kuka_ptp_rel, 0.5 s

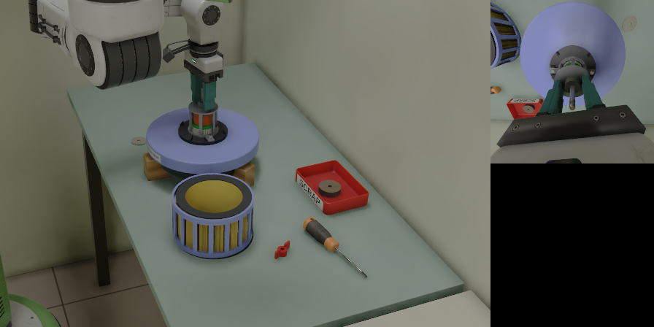R joints -139 80 97 90 -80 -83 -2, 322 489 187, 1 0 -100, -76 66 -1, 38. Torso joints 478. Base. Camera 760 -981 998, -18 82 -54, 97 24 3

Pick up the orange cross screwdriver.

PTP_REL {A1 0.64, A2 5.80, A3 -4.60, A4 3.15, A5 -5.71, A6 -5.68, A7 -5.32}
GRIP(46.3)
SET_torso({t1 -2.0})
